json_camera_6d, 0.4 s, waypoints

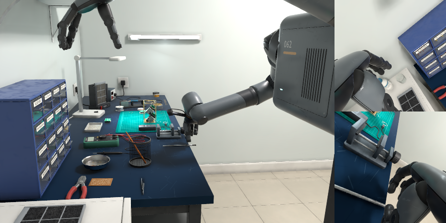R 93 128 1262, 0 97 25, 11 -25 96, 10, tips 17 27 108, 26 65 109, 6 44 75, -13 40 67. L -177 -161 675, -1 97 24, 99 -2 10, 96, tips 17 13 122, 29 -106 123, 6 -107 125, -18 -107 121. Camera 454, 1 -97 -24
{"right": {"position": [0.093, 0.128, 1.262], "rotation": [-0.993, -0.029, 0.111, 0.114, -0.249, 0.962], "gripper": 0.010, "thumb": [0.017, 0.027, 0.108], "index": [0.026, 0.065, 0.109], "middle": [0.006, 0.044, 0.075], "ring": [-0.013, 0.040, 0.067]}, "left": {"position": [-0.177, -0.161, 0.675], "rotation": [-0.100, -0.241, 0.965, 0.995, -0.019, 0.099], "gripper": 0.096, "thumb": [0.017, 0.013, 0.122], "index": [0.029, -0.106, 0.123], "middle": [0.006, -0.107, 0.125], "ring": [-0.018, -0.107, 0.121]}}

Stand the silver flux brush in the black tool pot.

{"right": {"position": [0.098, 0.158, 1.270], "rotation": [-0.994, -0.027, 0.106, 0.109, -0.250, 0.962], "gripper": 0.010, "thumb": [0.018, 0.027, 0.108], "index": [0.026, 0.065, 0.109], "middle": [0.006, 0.044, 0.075], "ring": [-0.013, 0.040, 0.067]}, "left": {"position": [-0.178, -0.161, 0.675], "rotation": [-0.100, -0.241, 0.965, 0.995, -0.019, 0.099], "gripper": 0.096, "thumb": [0.017, 0.013, 0.122], "index": [0.029, -0.106, 0.123], "middle": [0.006, -0.107, 0.125], "ring": [-0.018, -0.107, 0.121]}}
